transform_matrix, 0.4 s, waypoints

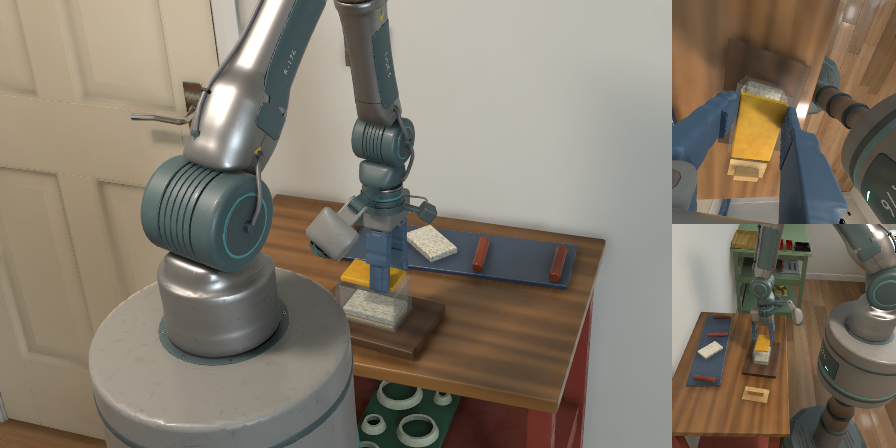R 343 -175 109, -13 5 -99, -93 33 14, 54. Camera -1108 -351 1165, 83 14 -54, 12 -99 -7
matrix: -0.335 -0.933 -0.134 0.343 -0.942 0.332 0.046 -0.175 0.002 0.142 -0.990 0.109; gripper: 0.054

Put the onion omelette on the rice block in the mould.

matrix: -0.335 -0.933 -0.134 0.345 -0.942 0.332 0.046 -0.175 0.001 0.142 -0.990 0.105
